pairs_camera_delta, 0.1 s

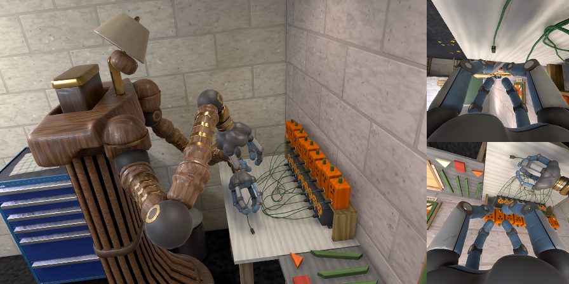R 132 73 1095, 50 70 51, 35 -70 62, 35, tips 0 -27 179, 27 0 179, 0 27 178, -27 0 178. L 169 303 1362, 27 88 -38, 58 17 80, 35, tips 0 28 179, 27 0 179, 0 -27 178, -27 0 178. Base. Camera 986, -10 -89 -44

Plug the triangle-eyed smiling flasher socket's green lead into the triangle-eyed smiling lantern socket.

R: position x=+0 y=+0 z=+0 rotation rx=+0.0 ry=+0.0 rz=+0.0 grip=-1 thumb thumb_x=+0 thumb_y=+0 thumb_z=+0 index index_x=+0 index_y=+0 index_z=+0 middle middle_x=+0 middle_y=+0 middle_z=+0 ring ring_x=+0 ring_y=+0 ring_z=+0 | L: position x=-2 y=+25 z=-13 rotation rx=+0.5 ry=+3.9 rz=+2.1 grip=+1 thumb thumb_x=+0 thumb_y=+0 thumb_z=+0 index index_x=+0 index_y=+0 index_z=+0 middle middle_x=+0 middle_y=+0 middle_z=+0 ring ring_x=+1 ring_y=+1 ring_z=+0 | base forward=+0 left=+0 turn_left=+0.0
